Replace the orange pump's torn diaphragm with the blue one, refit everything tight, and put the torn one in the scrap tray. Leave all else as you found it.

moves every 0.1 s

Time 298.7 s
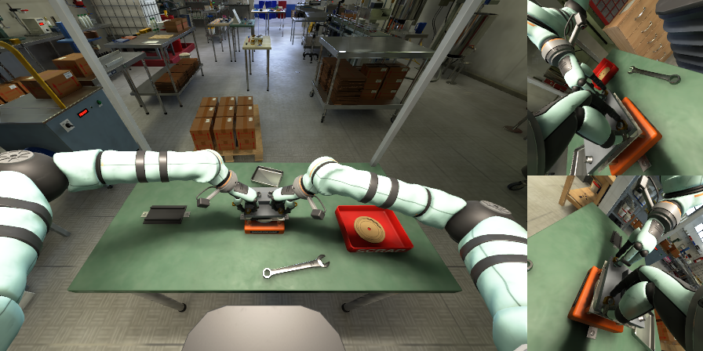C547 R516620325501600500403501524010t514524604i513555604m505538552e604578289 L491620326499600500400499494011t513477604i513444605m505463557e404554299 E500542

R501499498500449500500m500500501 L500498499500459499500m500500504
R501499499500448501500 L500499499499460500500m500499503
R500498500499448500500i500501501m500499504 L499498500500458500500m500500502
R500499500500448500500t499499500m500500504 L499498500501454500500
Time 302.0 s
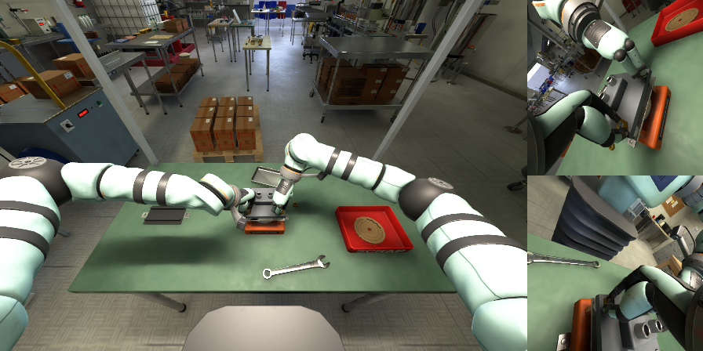C547 R516621325501600500430501429005t512526604i513550604m506537557e586575301 L491621326499600500438499421005t513473604i513449605m505463557e406559299 E500542

R500499498501547501500 L501499499500544499500
R500499498500546501500m500500498e531510481 L500499498500540500500
R500499498500546501500 L500499498500536500500m500500498
R500499498500546500500 L500499497500533500500
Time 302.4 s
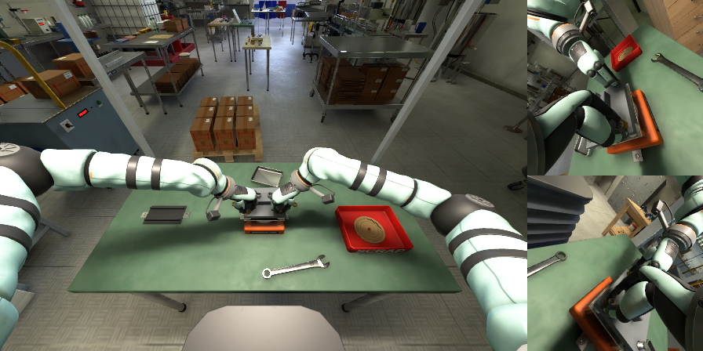C547 R516621325500600500400500492005t511527604i513551605m506537555e600578292 L491621325500600500405500469005t513473604i513449605m506463555e403551298 E500542

R500499499500546500500t505515496m500500498 L500499497500534500500
R500499499501545500500e511504490 L500499497500538500500m500499498
R500499500501543500500 L500499497499544500500
R501498500501543500500 L499499497499549500500
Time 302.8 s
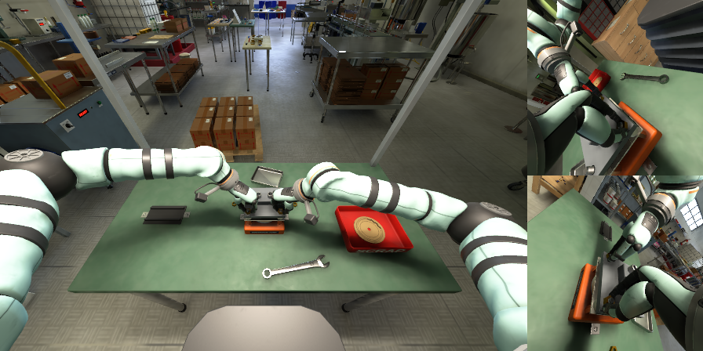C547 R516621325500600499418500557005t512527604i513551605m506537553e605579288 L491621325500600500405500530005t512473604i513449605m506462553e407556300 E500542

R501498499501544500500 L499499498500550500500
R500499499501545500500 L499499499500551500500
R500498499500546500500 L499499499500551500500
R500498499500546500500 L499499499501550500500
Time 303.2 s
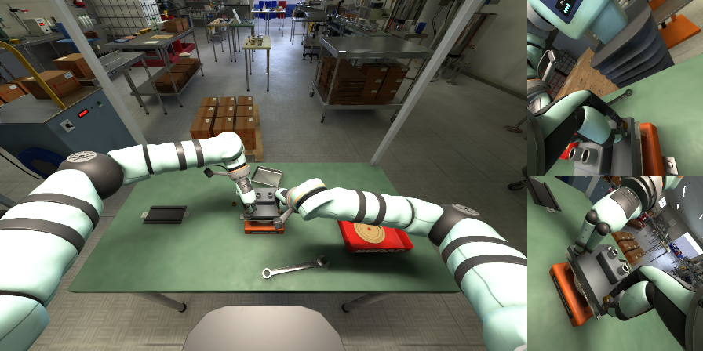C547 R516621325499600499473501596004t514528604i513552605m506537553e598584290 L491621325501600499453501588005t512473604i513449605m506462553e422562306 E500542

R499499498501542499500 L498499498501545501500e540495510
R499499498501535499500 L498499498501539501500
R500498498500521499500 L498499499501523501500
Rt501513495m500501499 L498499499501507501500
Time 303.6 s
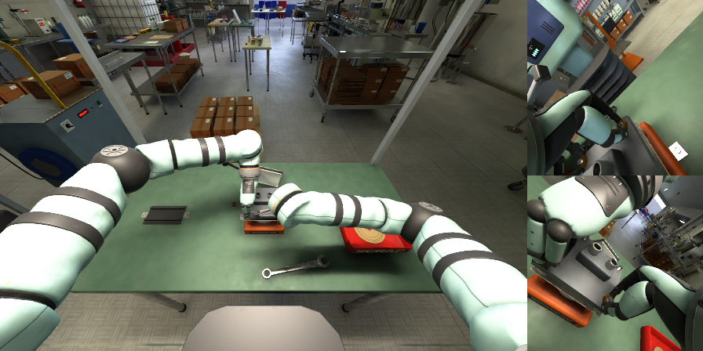C547 R516621325499600500515500599004t515528604i513552605m506537553e587588294 L490621325500600499498501600005t512474604i513449605m506462552e435560309 E500542

R499499498500501499500
hold
hold
Rt500510497i502490497 Lt502490497i502511496
R499498499500498500500t500503499i501496499 L499499499500497500500t501497499i501504499
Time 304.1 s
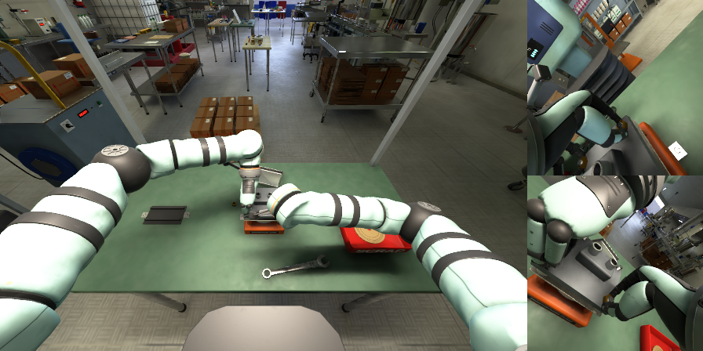C547 R516621325500600500515500599005t515528604i513552605m506538552e586588294 L490621325500600500498500600005t512474604i513449605m506462552e435560309 E500542

R499498499500489500500t500499500i500501500 L499498499500488500500t500501500i500499500
R499497499499480499500t500499500 L498498500501477500500t500501500
R499497499499469499500t500499500i500502500 L499498499501464500500t500502500i500498500
R500497499500460500500t500498500i500502500 L499497499500455500500t500502500i500498500
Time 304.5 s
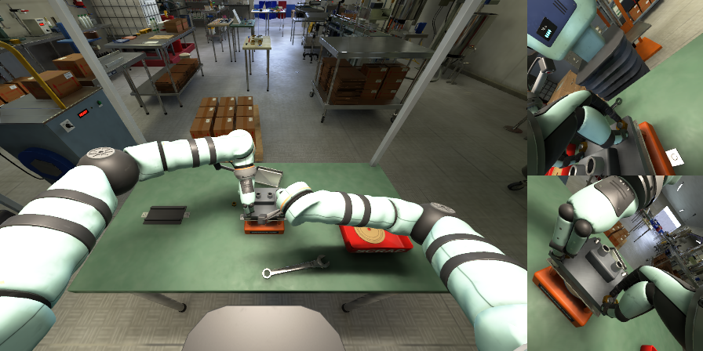C547 R516621325501600500486501599008t515526604i513555605m506538552e593586292 L490621325500600500465500594009t512476604i513447606m506462552e427561308 E500542

R500498499500456501500t500498500 L500497499500450500500t500503500e460498489
R500499499499454500500t500498500 L500498499500449500500t500502500
R500498500499454500500m500500501 L500498498500449499500t500499500
R500498500500456501500t499498500m500499504 L500498498500449499500t500499500i499498499m500501502
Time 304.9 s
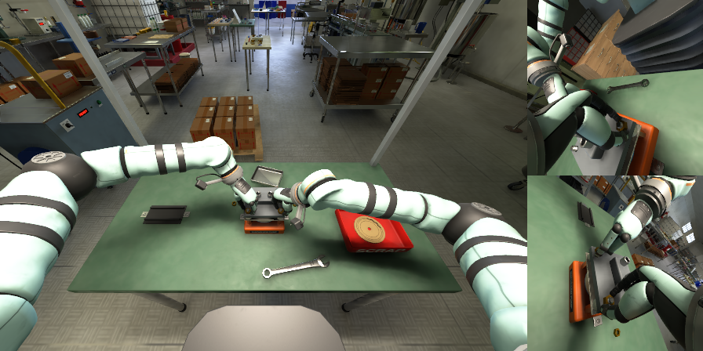C547 R516620325501600500426501567011t515524604i513556605m506538553e604579289 L490620325499600500410499544012t512478604i513445606m506462552e410558302 E500542

R500499499499457501500m500499505e504491501 L500499499500451499500t501500501i500498500m500501505e479477490
R500499498499457501500i500501500m500500505 L500498499500455499500m500502506
R500498498499455501500t499499500 L500498499500462499500m500502504
R501499499500454500500m499501503 L501498500500467499500m500501503e497492498
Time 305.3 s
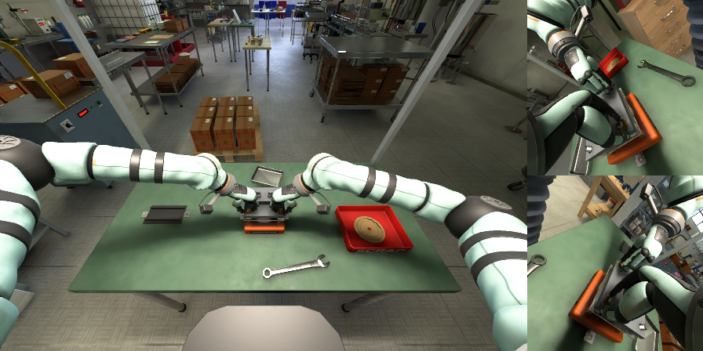C547 R516620325500600500400500507012t514522604i513557605m506538558e604576291 L490620325500600500403500478012t513478605i513443606m506464558e405547300 E500542

R500499499500453500500 L500498500500467500500
R499498499500453500500t499500500 L499499500500465500500m500500502
R499499499500453500500m500500501 L499499500501461500500
R500499499500454500500 L499499499501456500500m500500502
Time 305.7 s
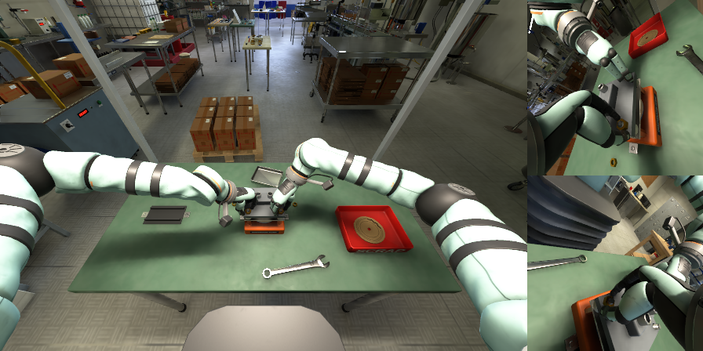C547 R516621325500600500421500439013t513522604i513557605m505538560e592575298 L490621326499600500428499431011t513478605i513443606m506465560e404553299 E500542

R501499499500454500500 L500499498501452500500m500499501
R501499499500454499500m500499501 L501499498500451500500e533508516
R501499499500458499500 L501500498500454500500m500499501
R500500499500465499500 L501500498501460501500
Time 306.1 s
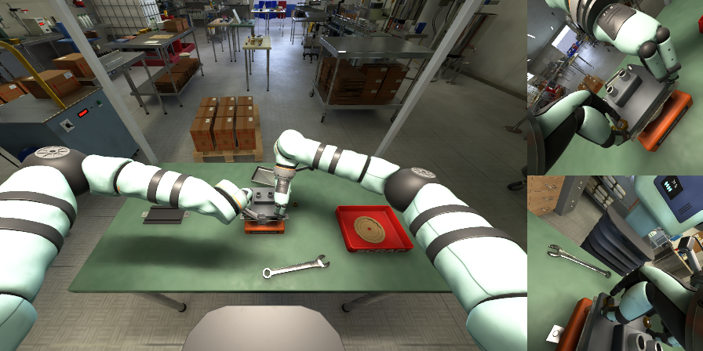C547 R517621325499600499477499403012t513522604i513557605m505537561e576571305 L490621325501600500492500400012t513478605i513443606m506464561e416557305 E500542

R500500498501479499500m500500501 L500500499500476502500
Rm500500501 Li499500500
hold
L499500498500500500500
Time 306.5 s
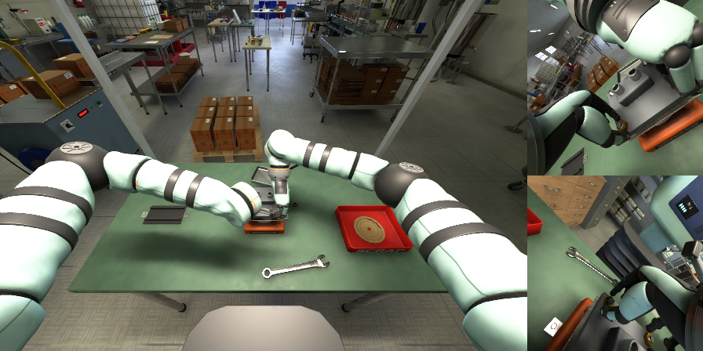C547 R517621325500600500496500400012t513522604i513557605m505537562e572569306 L490621325500600500513500401012t513478605i513444605m506464562e421556307 E500542

hold
L500500499
Rt499499501 L500500499i500499500
hold
Rt499502500i499497500 Lt500496500i500503500
Rt500506500i500495500 Lt500494500i500505500
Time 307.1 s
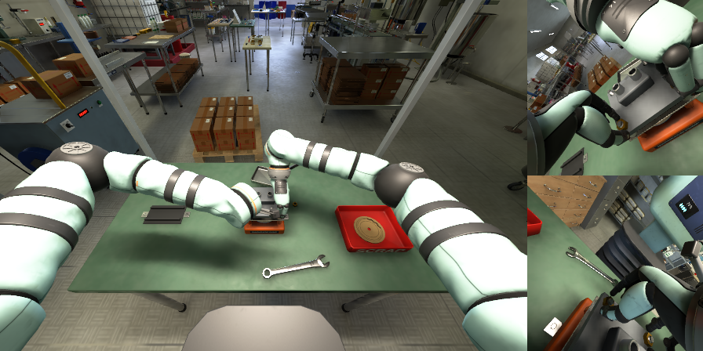C547 R517621325500600500496500400012t513522605i513557605m505537562e572569306 L490621325500600501513501401011t513477605i513444605m506464562e422557307 E500542

R500499499500500500500i500495500 L500499499t500494500
Rt499502499i500498499 Lt500497499i501504499
Rt500507498i501494498 Lt500493498i501507498m500500499
Rt501512496i502489496m500500497 Lt501487495i502512495m500500497
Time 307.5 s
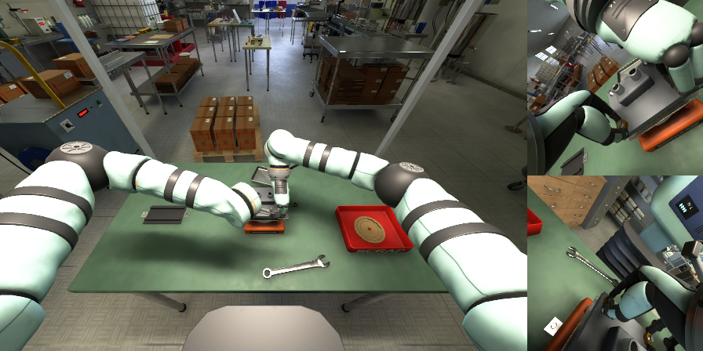C547 R517621325500600500496500400007t513525604i513552605m505537562e572569306 L490621325500600500513500401005t513473605i513448605m506464562e422556307 E500542

R500499499500502500500t501517494i502486495 L500499499500502500500t501484495i502514495
R500499499500510500500t501516495 L500499499500512500500m500500497
R500499499500521500500t501515495m500500497 L500498499500523500500t502485495m500500497
R500499498500532500500 L500498500500535500500
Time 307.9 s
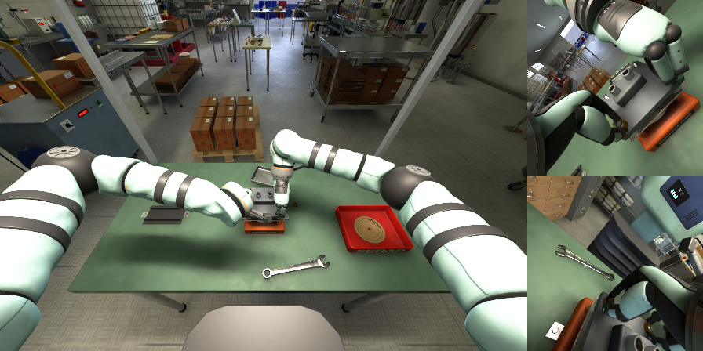C547 R516621325500600500473500404005t512527604i513551604m505537558e575570305 L490621325500600500488500401004t513472604i513448605m506463558e417558305 E500542

R500499498500540500500m500500497 L500498500500545500500i502514496m500500497e465497484
R500499498500544500500 L500498500500549500500
R500499498500545501500 L501498500500548499500
R500499498500546501500t503515495i502488496m500500498 L501499499499544499500t500485495i503514495m500500498
